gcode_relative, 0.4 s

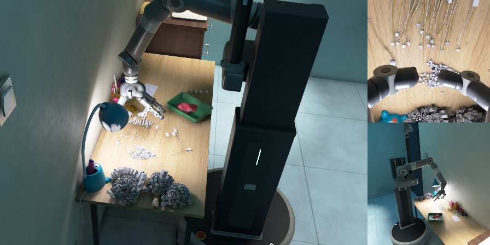R 108 536 118, -17 -12 -98, 1 -99 13, 22, tips 0 -24 158, 30 124 157, 0 21 160, -30 125 157. Camera -1324 274 1287, 77 2 -63, 10 -99 9

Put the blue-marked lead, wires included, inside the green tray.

G91 G1 X-42.6 Y38.7 Z-24.0 A0.3 B2.0 C-2.4 S22.4
